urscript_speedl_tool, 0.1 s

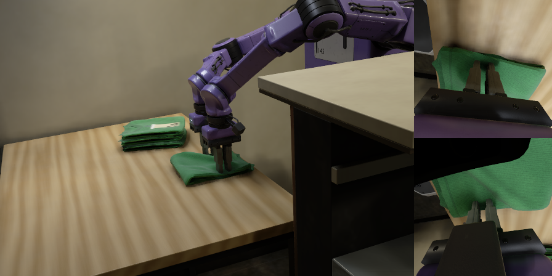R -35 498 1348, 0 100 0, -94 0 -35, 14. L 4 502 1224, 0 100 0, -93 0 -36, 14. Base. Camera 526, -3 32 95, 100 8 0

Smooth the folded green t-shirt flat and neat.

speedl(in_tool([-0.009, -0.015, 0.002, 0.00, 0.00, 0.00]), a=5) # right
rq_move(216) # right
speedl(in_tool([0.000, 0.000, 0.000, 0.00, 0.00, 0.00]), a=5) # left
rq_move(216) # left
set_base([0.000, 0.000, 0.00])
